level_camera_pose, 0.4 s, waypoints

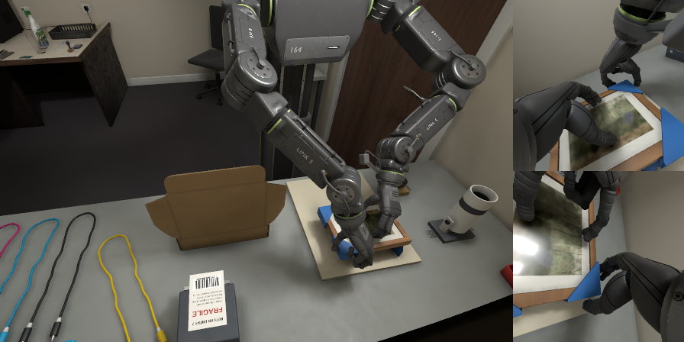R 223 578 318, -28 96 -7, 84 21 -50, 46, tips 13 10 105, 20 69 105, 5 69 106, -8 34 56, -18 33 50. L 292 558 399, -41 90 -10, -19 3 98, 61, tips 13 -3 105, 20 -76 106, 6 -76 105, -8 -34 56, -18 -33 50. Base. Camera 650, 0 68 73, 100 0 0
R556644330472596493584521450046t500500500i500500500m500500500r500500500l500500500 L573640350459590490481503598061t500500500i500500500m500500500r500500500l500500500 B500500500

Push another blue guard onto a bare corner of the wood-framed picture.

R555640328472596493584521450054t500495500i500503501m500505500r499500500l500500499 L574636350459591490481502598057t500498500i500501500m499503500r500500499l500500499
